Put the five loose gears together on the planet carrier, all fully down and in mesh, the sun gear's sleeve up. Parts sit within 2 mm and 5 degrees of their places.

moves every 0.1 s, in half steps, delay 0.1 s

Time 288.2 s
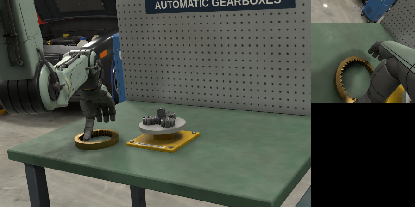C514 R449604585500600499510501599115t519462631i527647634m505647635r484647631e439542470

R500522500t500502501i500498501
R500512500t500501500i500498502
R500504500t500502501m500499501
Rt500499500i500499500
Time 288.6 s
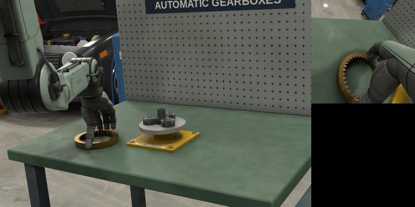C514 R449609585500600499510501599115t520468636i527643637m505643638r484644634e439542471

Rt500497499i500499501
Rt500501500
Rt500503502i500497502m500498501r500496503
Rt500502501i501498502m500497503
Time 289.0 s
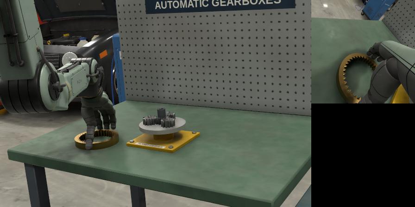C514 R449609585500600499510501599115t520468637i527643638m505643638r484644634e439542471

Rt500504502i501495504m500494505r500493505
Rt500507504i500493505m500492506r500494504
Rt500510506i500494504m500494504r500494504
Rt500510506i500494504m500494504r500495503
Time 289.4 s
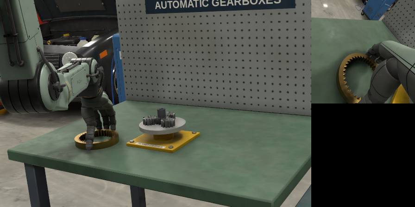C514 R449609585500600499510501599115t520472639i527638642m505638643r484638639e439542471

Ri500495503m500495503r500495503
Rt500504501i500495501m500497500r500495503
Rt500502498i500494501m500497499
Rt500499498i500496501m500499499
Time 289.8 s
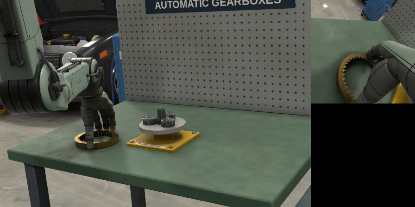C514 R449608586500600500510500599115t519481644i527633644m505633646r484631643e439542471

Rt500506501i500493502m500496501
Rt501517505i499488504m500493502
Rt501519505i499486504
Rt501520504i499482506m500489503r500499501
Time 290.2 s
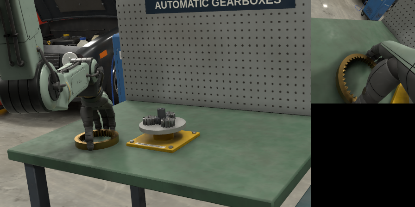C514 R449608585500600500510500599115t519484644i527631645m505631646r484630644e439542471

Rt500522503i499480506m500488503r500495502
Rt500522503
Rm500488503
Ri499479506
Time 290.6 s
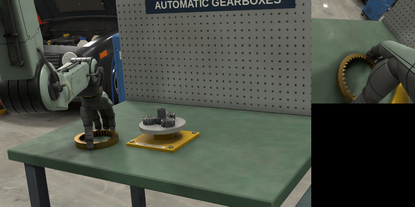C514 R449608585500600500510500599115t520485645i527632645m505631647r484625646e439542470

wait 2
R502492499498502501500
R506472500498506501500t498521503
R522446500500512500500
R544422496500514500500
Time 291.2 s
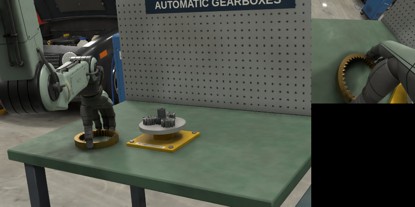C514 R450607585499600499512501599115t520485645i527632646m505630648r484625646e439543470

R565414490500516500500
R576418490500516500500
R582428490499516498500
R586438489499516498500
